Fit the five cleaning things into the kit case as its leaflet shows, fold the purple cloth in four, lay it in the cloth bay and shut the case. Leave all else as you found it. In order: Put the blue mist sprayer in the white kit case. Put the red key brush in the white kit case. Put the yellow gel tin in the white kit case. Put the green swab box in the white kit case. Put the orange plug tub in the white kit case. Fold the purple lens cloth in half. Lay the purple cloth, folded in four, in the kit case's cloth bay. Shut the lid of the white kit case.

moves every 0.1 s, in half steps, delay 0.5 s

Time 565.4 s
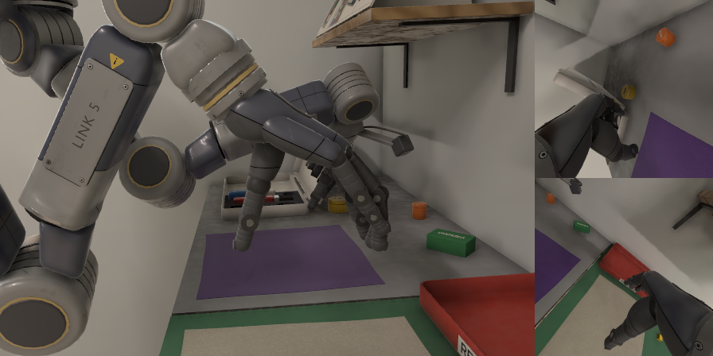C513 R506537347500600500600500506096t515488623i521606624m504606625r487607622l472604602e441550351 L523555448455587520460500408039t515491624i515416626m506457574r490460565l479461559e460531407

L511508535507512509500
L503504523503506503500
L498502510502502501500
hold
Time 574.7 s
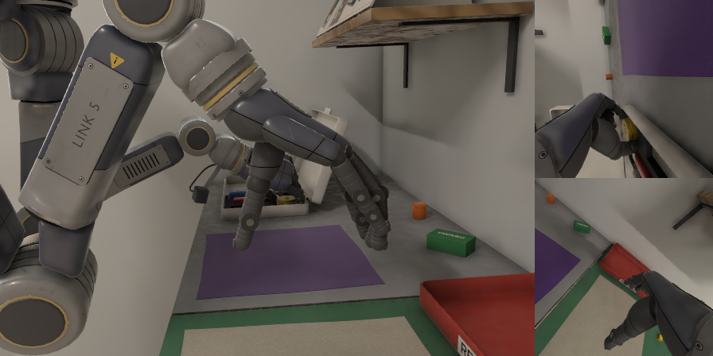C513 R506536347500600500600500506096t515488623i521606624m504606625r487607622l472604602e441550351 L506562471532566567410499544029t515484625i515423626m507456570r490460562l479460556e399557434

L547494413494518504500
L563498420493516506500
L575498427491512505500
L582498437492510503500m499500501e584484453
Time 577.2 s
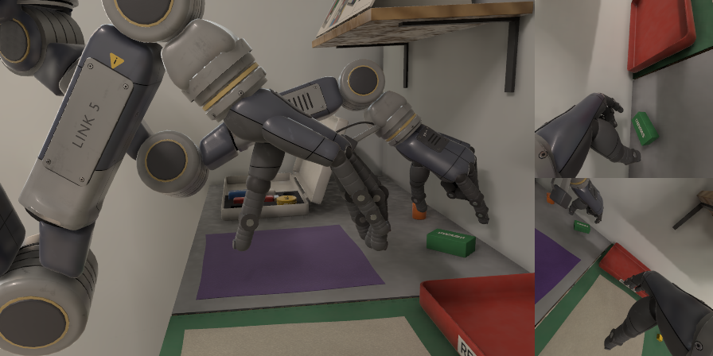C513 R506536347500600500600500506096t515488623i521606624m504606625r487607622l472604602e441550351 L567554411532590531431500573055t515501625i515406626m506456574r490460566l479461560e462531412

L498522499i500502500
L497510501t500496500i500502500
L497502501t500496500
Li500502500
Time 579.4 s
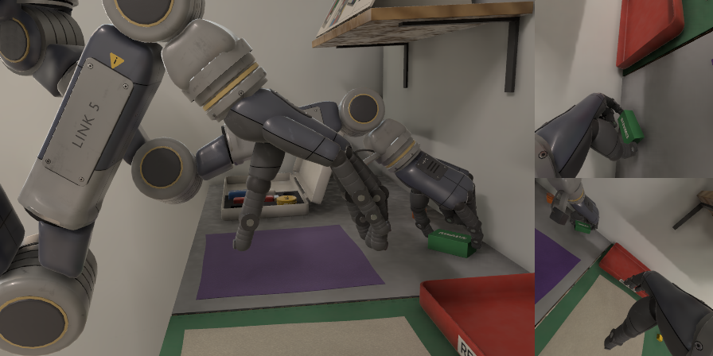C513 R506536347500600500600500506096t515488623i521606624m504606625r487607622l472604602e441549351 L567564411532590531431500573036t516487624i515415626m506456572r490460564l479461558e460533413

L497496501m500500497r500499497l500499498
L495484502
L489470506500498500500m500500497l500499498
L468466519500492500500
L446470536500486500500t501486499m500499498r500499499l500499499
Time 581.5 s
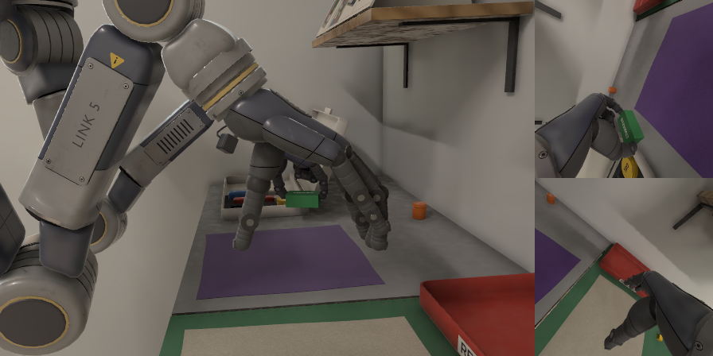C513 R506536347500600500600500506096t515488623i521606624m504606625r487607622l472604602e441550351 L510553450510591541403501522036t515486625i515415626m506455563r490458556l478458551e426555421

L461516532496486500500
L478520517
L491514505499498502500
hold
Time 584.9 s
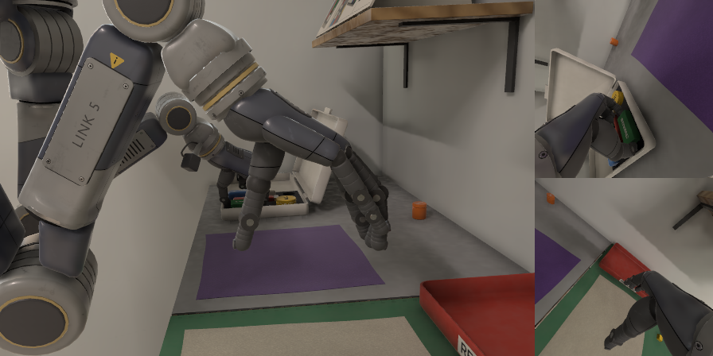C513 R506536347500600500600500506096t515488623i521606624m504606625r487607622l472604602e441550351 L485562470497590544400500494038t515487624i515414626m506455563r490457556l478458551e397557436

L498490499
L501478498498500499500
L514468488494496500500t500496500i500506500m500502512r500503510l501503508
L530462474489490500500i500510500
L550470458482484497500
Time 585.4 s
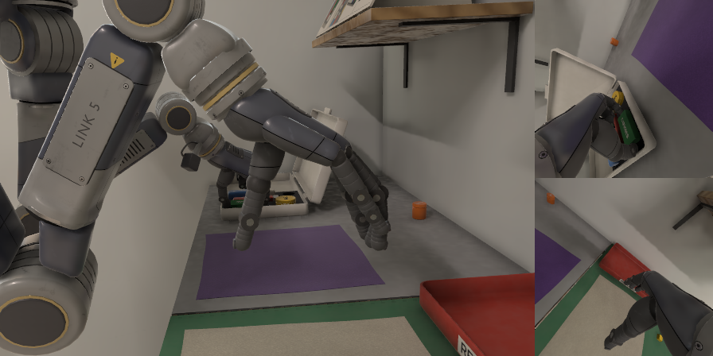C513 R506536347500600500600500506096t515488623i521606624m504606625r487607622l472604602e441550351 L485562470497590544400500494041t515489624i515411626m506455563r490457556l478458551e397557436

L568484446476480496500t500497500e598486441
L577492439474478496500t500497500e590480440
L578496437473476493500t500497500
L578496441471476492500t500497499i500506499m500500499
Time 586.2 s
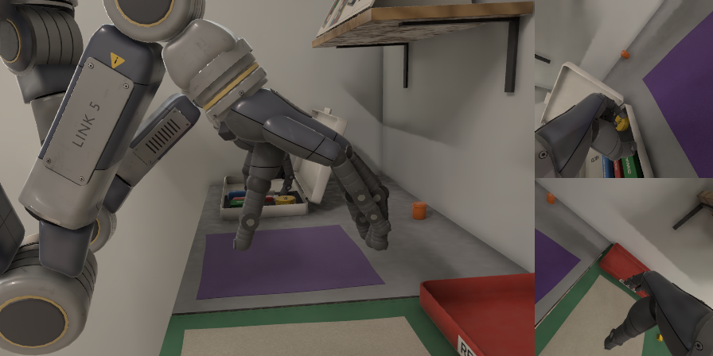C513 R506536347500600500600500506096t515488623i521606624m504606625r487607622l472604602e441550351 L500554458494597525402500479030t515485624i515423626m506457575r490460566l479461559e423555421

L596496494474476485500
L597496506475476483500e559456488
L596494514477476482500
L591496520479474483500
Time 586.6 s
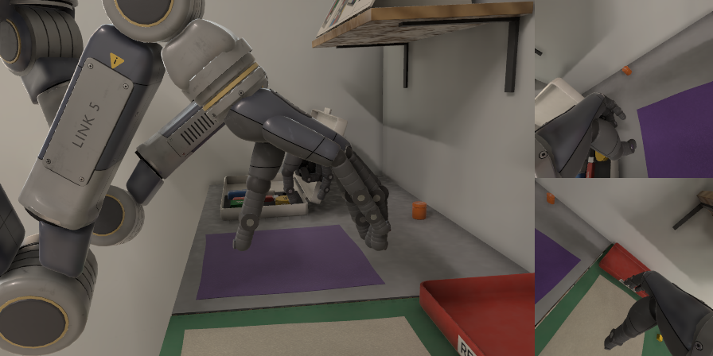C513 R506536347500600500600500506096t515488623i521606624m504606625r487607622l472604602e441550351 L518554446498600504408499461027t515483624i515425625m506456574r490460566l479461559e437549413

L585496529480472481500
L577498534483472482500
L563498537487474484500
L547498532490480487500
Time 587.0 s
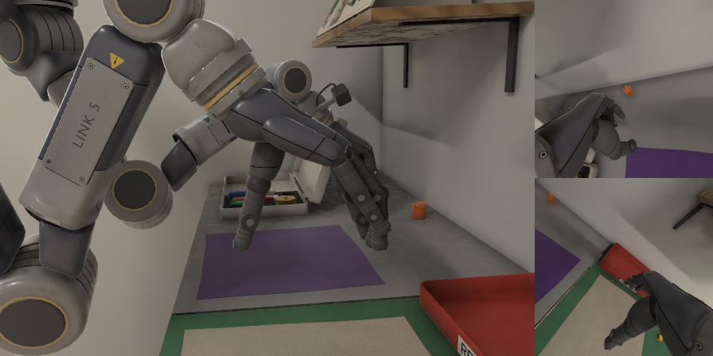C513 R506536347500600500600500506096t515488623i521606624m504606625r487607622l472604602e441550351 L540553443509598485416499446028t515483624i515424625m506456574r490460566l479461559e451540409

L532500522495488491500
L517500511498494495500
L505500504
L499498502
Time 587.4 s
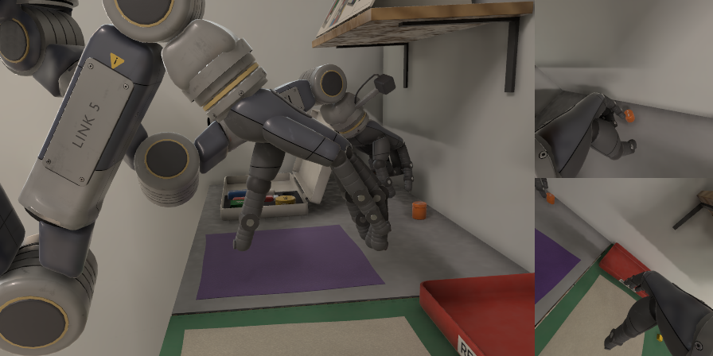C513 R506536347500600500600500506096t515488623i521606624m504606625r487607622l472604602e441550351 L560552448525593473428499430028t515483624i515424625m506456574r490460566l479461559e461531411

hold
hold
hold
L498510499
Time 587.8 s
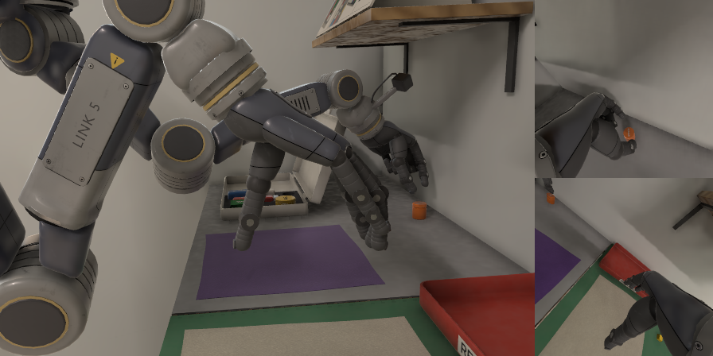C513 R506536347500600500600500506096t515488623i521606624m504606625r487607622l472604602e441550351 L568552453533590471436499424028t515483624i515424625m506456574r490460566l479461559e465528414

L498522499
L497534501
L497538501t500496500i500504500
L497534501t500495500i500505500
L498522499t500495500i500505500
L498512499t500496500i500505500
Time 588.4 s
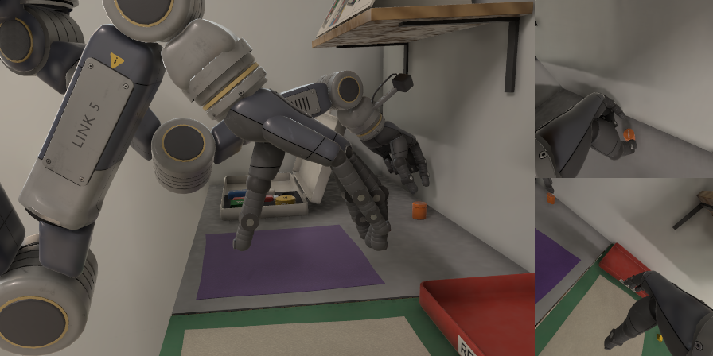C513 R506536347500600500600500506096t515488623i521606624m504606625r487607622l472604602e441550351 L568553453534590472436500423028t515483624i515424625m506456574r490460566l479461559e465528414

Lt500496500i500505500
Lt500496500i500505500
Lt500496500i500506500
Lt500495500i500506500
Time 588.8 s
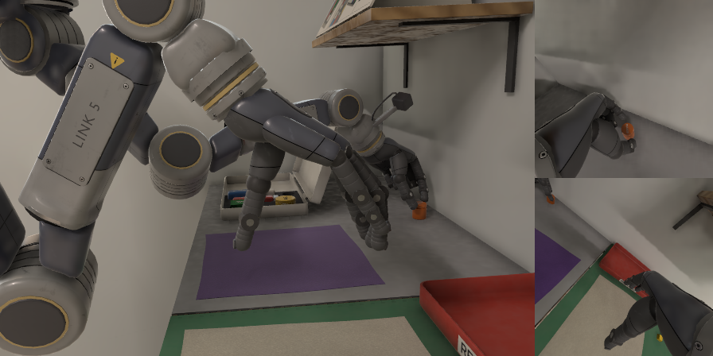C513 R506536347500600500600500506096t515488623i521606624m504606625r487607622l472604602e441550351 L568561453534590472436500423024t515480624i515427626m506456574r490460566l479461559e464531415

Lt500495500i500506500
Lt500498499i500503499
Lt500493498i501508497m500501498r500499499l500499499
Lt501487496i502513495m500500497r500500497l501500498
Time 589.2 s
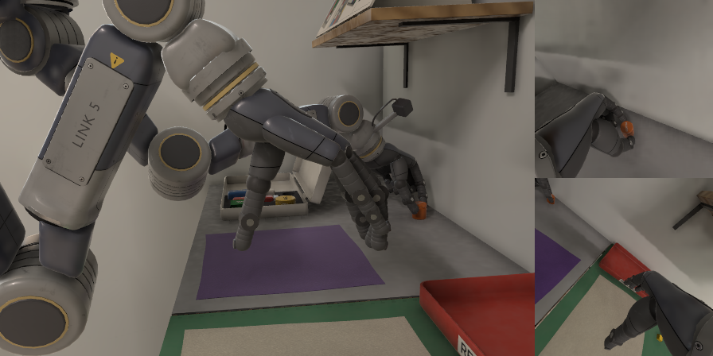C513 R506536347500600500600500506096t515488623i521606624m504606625r487607622l472604602e441550351 L569563453534590472436500423017t515476624i515432626m506456574r490460566l479461559e463531416

Lt501485496i502514496l501500497
Lt501485496m500500497r500500497l501500497
Lm500500497r500500497
Lm500500497r500500497l500500498
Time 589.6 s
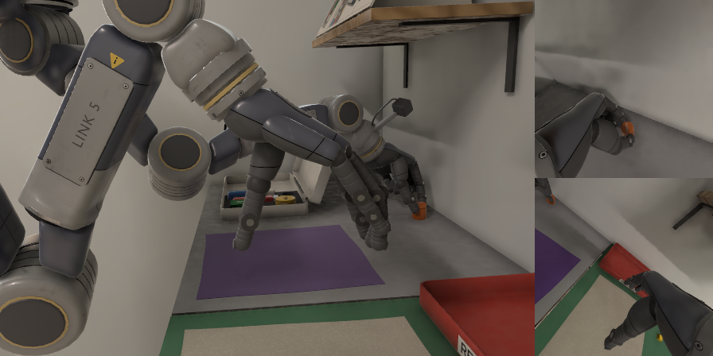C513 R506536347500600500600500506096t515488623i521606624m504606625r487607622l472604602e441550351 L568562453534590472436500423013t515474625i515436626m506456574r490460566l479461559e463531416

Lm500500497r500500497l500500498
L496496498
L494484498500498500500m500500497r500499497l500499498
L492472494
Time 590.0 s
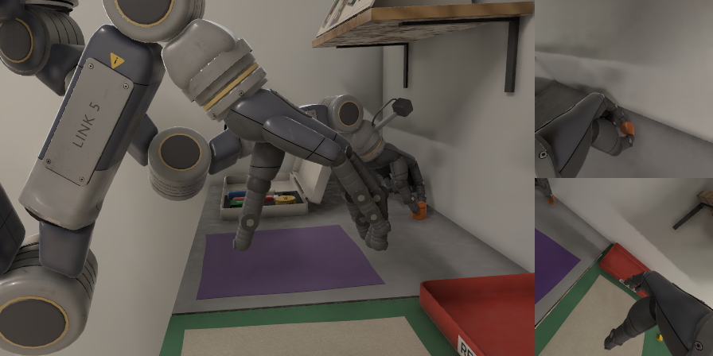C513 R506536347500600500600500506096t515488623i521606624m504606625r487607622l472604602e441550351 L568563453534590472436500423011t515473624i515437625m506456572r490460563l479461556e463531416

L479460478500496500500m500500497r500499498l500499498e494498474
L458458461500492500500e478506459
L436464452500488500500m500500497r500499499l500499499
L418474453501486503500
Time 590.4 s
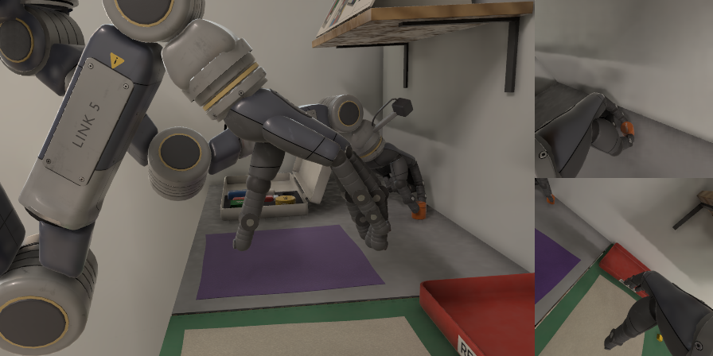C513 R506536347500600500600500506096t515488623i521606624m504606625r487607622l472604602e441550351 L568562453534590472436500423011t515473624i515437625m507456568r490460560l479461554e463531416

L406480466501488503500
L399482482499490502500m500499499r500499499l500499499
L398484501499492502500
L397486514499492502500
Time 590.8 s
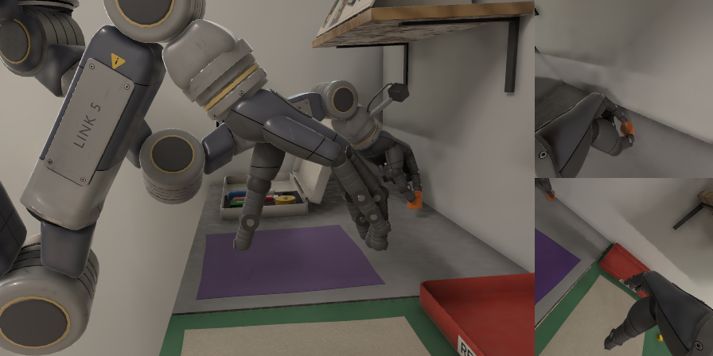C513 R506536347500600500600500506096t515488623i521606624m504606625r487607622l472604602e441550351 L564555449535590473439500421011t515473624i515437625m507456565r490459557l478460552e461532410

L401490526499494502500
L406492539500494500500e452530517
L419496560500496500500e467522521
L436502577499496502500
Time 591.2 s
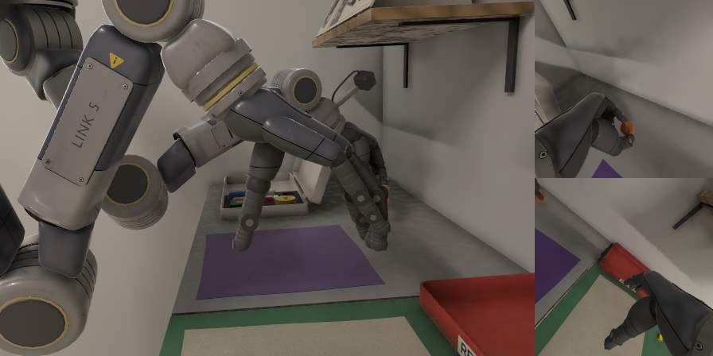C513 R506536347500600500600500506096t515488623i521606624m504606625r487607622l472604602e441550351 L545550441537590477446500416011t515473624i515437625m507456563r490458557l478459551e447540403

L456506592499496502500
L472508599
L478510601500498500500
L480510600500496500500
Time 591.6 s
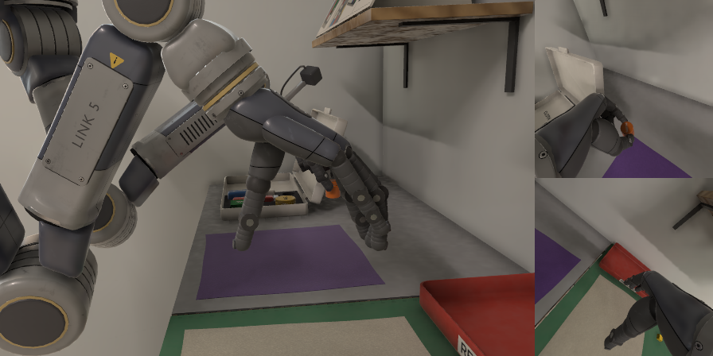C513 R506536347500600500600500506096t515488623i521606624m504606625r487607622l472604602e441550351 L524547446538590479451500413012t515473624i515437625m507455562r490458556l478458551e434547406

L478510599501496498500
L480510596
L483516577
L488524556500498500500
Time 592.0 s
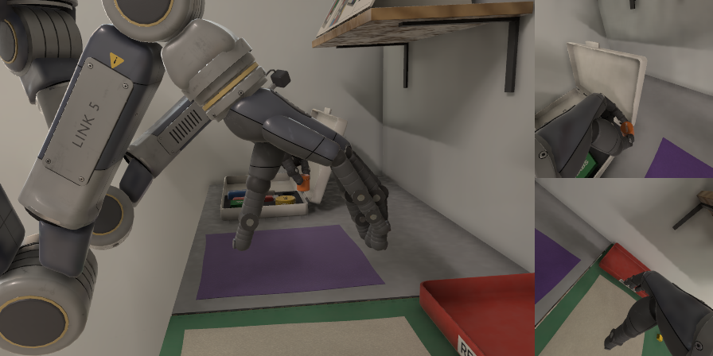C513 R506536347500600500600500506096t515488623i521606624m504606625r487607622l472604602e441550351 L514549465538590479453499412012t515473624i515437625m507455562r490458556l478458551e435549412

L491526531e501500507
L495524513e492504499
L497512501e491504496
L498504499e496502498
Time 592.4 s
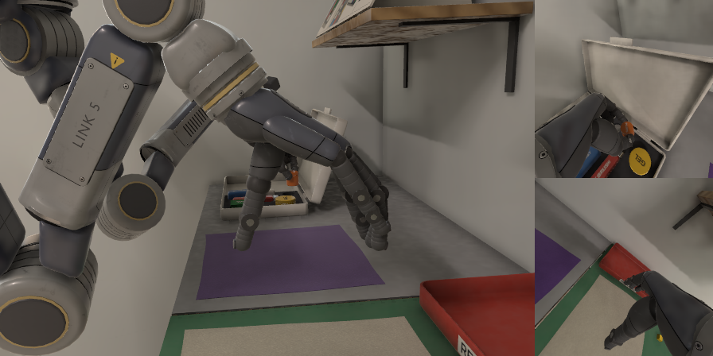C513 R506536347500600500600500506096t515488623i521606624m504606625r487607622l472604602e441550351 L510551487539590480454499411012t515473624i515437625m507455562r490458556l478458551e443548419

Le499502497
hold
hold
hold
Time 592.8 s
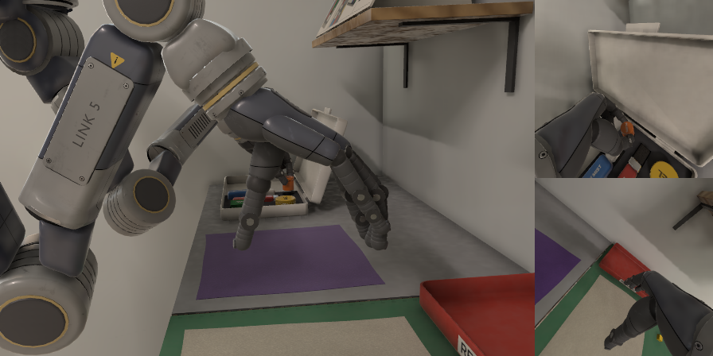C513 R506536347500600500600500506096t515488623i521606624m504606625r487607622l472604602e441549351 L508557495539590480455499411012t515473624i515437625m507455562r490458556l478458551e444548422

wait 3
L498500499
L498502499
L496506498
L496508498
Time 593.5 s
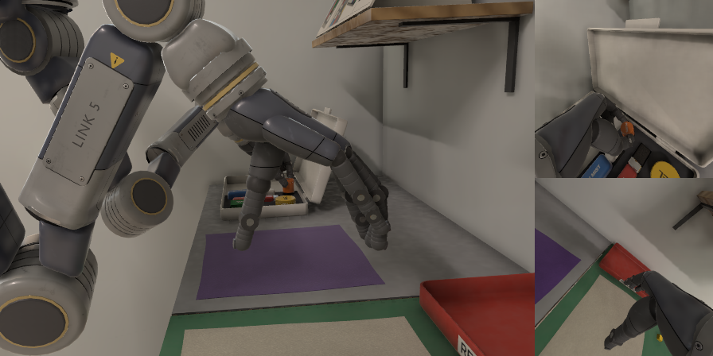C513 R506536347500600500600500506096t515488623i521606624m504606625r487607622l472604602e441550351 L508557495539590480455499411012t515473624i515437625m507455562r490458556l478458551e444548422

L498508499
L500508500
L499508497
L499508497
L498504499
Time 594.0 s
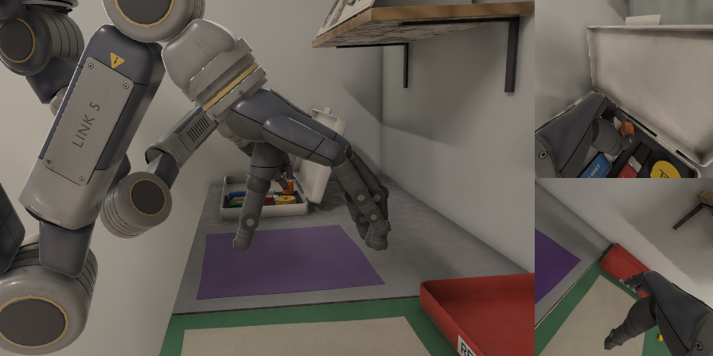C513 R506536347500600500600500506096t515488623i521606624m504606625r487607622l472604602e441550351 L508559495539590480455499411012t515473624i515437625m507455562r490458556l478458551e443548422

hold
hold
Rm500499500
Ri498500500m500485500r500492501l500499501
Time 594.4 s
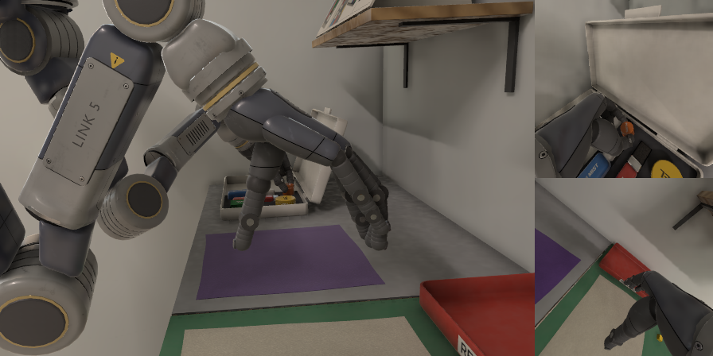C513 R506536347500600500600500506096t515488623i521606624m504606625r487607622l472604602e441550351 L508561495539590480455499411012t515473624i515437625m507455562r490458556l478458551e442549422

Ri496500500m500453485r500462496l502480507
Ri495500500m501444465r502437471l505448499
Rm502457453r502445450l507437471
Ri498500500m502481463r502472451l505457452
Rr501495472
